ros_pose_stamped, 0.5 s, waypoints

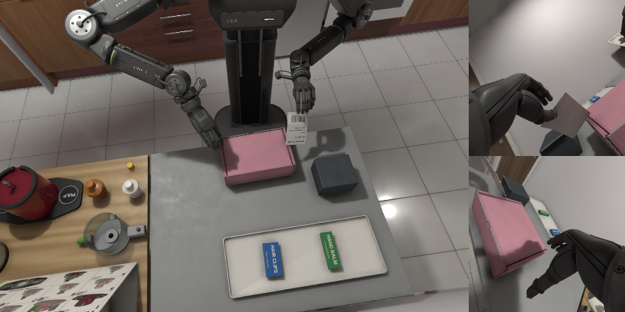R 423 -144 157, 13 6 -99, 76 64 14, 81, tips 12 -11 103, 18 90 104, 4 90 105, -11 90 102, -24 88 85. L 343 150 171, 83 -3 -56, -56 2 -83, 17, tips 12 -24 105, 18 -54 105, 3 -53 105, -11 -54 102, -23 -56 92. Base. Camera 936 -32 982, -47 -4 -88, 1 100 -5
right_pose: {position: {x: 0.4226, y: -0.1441, z: 0.1568}, orientation: {x: 0.420, y: 0.905, z: 0.054, w: 0.045}}
right_gripper: {position: 0.0806}
right_thumb: {thumb_x: 0.0122, thumb_y: -0.0106, thumb_z: 0.1032}
right_index: {index_x: 0.0181, index_y: 0.0896, index_z: 0.1040}
right_middle: {middle_x: 0.0036, middle_y: 0.0895, middle_z: 0.1055}
right_ring: {ring_x: -0.0107, ring_y: 0.0901, ring_z: 0.1024}
right_little: {little_x: -0.0236, little_y: 0.0882, little_z: 0.0855}
left_pose: {position: {x: 0.3432, y: 0.1496, z: 0.1705}, orientation: {x: -0.613, y: 0.636, z: -0.337, w: 0.326}}
left_gripper: {position: 0.0171}
left_thumb: {thumb_x: 0.0122, thumb_y: -0.0238, thumb_z: 0.1047}
left_index: {index_x: 0.0177, index_y: -0.0536, index_z: 0.1054}
left_middle: {middle_x: 0.0032, middle_y: -0.0535, middle_z: 0.1054}
left_ring: {ring_x: -0.0108, ring_y: -0.0540, ring_z: 0.1017}
left_little: {little_x: -0.0227, little_y: -0.0560, little_z: 0.0918}
base: {forward: 0.0000, left: 0.0000, turn_left: 0.000}

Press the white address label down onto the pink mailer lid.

right_pose: {position: {x: 0.4691, y: -0.1030, z: 0.1531}, orientation: {x: 0.314, y: 0.949, z: 0.024, w: 0.017}}
right_gripper: {position: 0.0803}
right_thumb: {thumb_x: 0.0123, thumb_y: -0.0110, thumb_z: 0.1032}
right_index: {index_x: 0.0174, index_y: 0.0890, index_z: 0.1043}
right_middle: {middle_x: 0.0036, middle_y: 0.0892, middle_z: 0.1055}
right_ring: {ring_x: -0.0106, ring_y: 0.0903, ring_z: 0.1024}
right_little: {little_x: -0.0238, little_y: 0.0876, little_z: 0.0857}
left_pose: {position: {x: 0.3570, y: 0.1238, z: 0.1739}, orientation: {x: -0.624, y: 0.568, z: -0.362, w: 0.396}}
left_gripper: {position: 0.0052}
left_thumb: {thumb_x: 0.0123, thumb_y: -0.0239, thumb_z: 0.1047}
left_index: {index_x: 0.0178, index_y: -0.0427, index_z: 0.1056}
left_middle: {middle_x: 0.0032, middle_y: -0.0435, middle_z: 0.1055}
left_ring: {ring_x: -0.0108, ring_y: -0.0454, ring_z: 0.1017}
left_little: {little_x: -0.0227, little_y: -0.0454, little_z: 0.0918}
base: {forward: 0.0002, left: 0.0001, turn_left: 0.000}
